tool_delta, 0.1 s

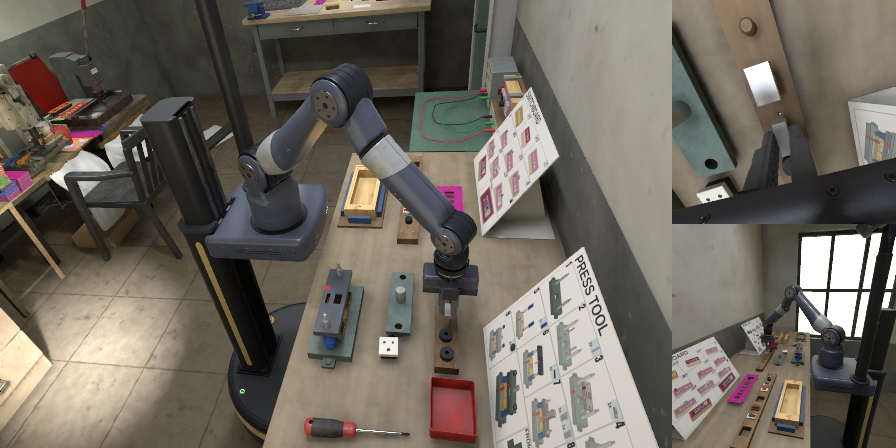R 161 775 628, -1 100 0, 98 1 -20, 13. Base. Camera 1680, -7 62 78, 99 12 0

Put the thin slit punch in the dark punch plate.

R500501488500500500487
